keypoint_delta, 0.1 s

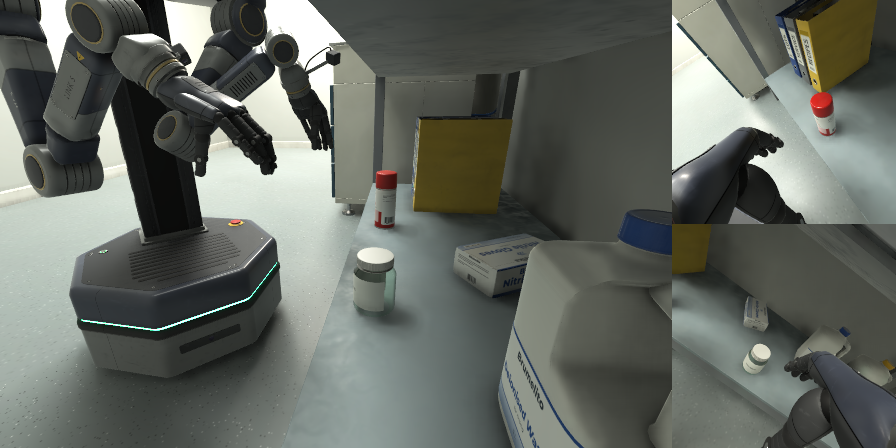R -161 91 499, 10 99 8, 99 -9 -13, 96, tips 15 -12 123, 21 106 124, 4 106 125, -13 107 122, -28 104 102. L -37 100 830, 15 98 -16, -27 -11 -96, 96, tips 15 12 123, 21 -106 124, 4 -106 125, -13 -107 122, -28 -104 102. Camera 374, -1 36 93, 100 1 0

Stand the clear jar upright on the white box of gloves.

R500519500501499499501499499 L500519500
